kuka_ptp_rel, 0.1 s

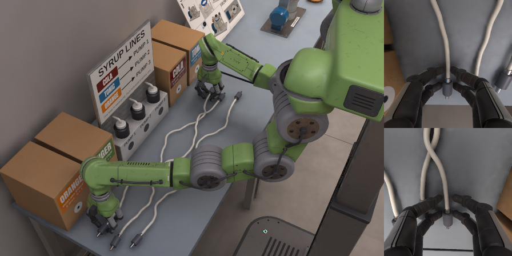R joints 5 0 38 63 133 125 126, 523 -246 16, 1 -5 -100, 100 9 0, 17, tips 18 -17 146, 18 16 146, -18 16 147, -18 -19 147. L joints 27 13 45 33 143 109 118, 534 437 16, 0 5 -100, -100 1 0, 7, tips 18 11 147, 18 -12 147, -18 -19 147, -18 18 147. Torso joints 786. Base. Camera -29 907 1198, 33 -59 -74, -88 -48 0

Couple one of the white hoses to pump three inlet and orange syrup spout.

R: GRIP(9.8)
R: SET_thumb({thumb_x 0.0, thumb_y 1.8, thumb_z 0.0})
R: SET_index({index_x 0.0, index_y -1.6, index_z 0.1})
R: SET_middle({middle_x 0.0, middle_y 4.4, middle_z -0.7})
R: SET_ring({ring_x 0.0, ring_y -3.1, ring_z 0.7})
L: PTP_REL {A1 0.00, A2 0.05, A3 -0.05, A4 -0.03, A5 0.01, A6 -0.02, A7 0.01}
L: GRIP(0.0)
L: SET_thumb({thumb_x 0.0, thumb_y -1.5, thumb_z 0.3})
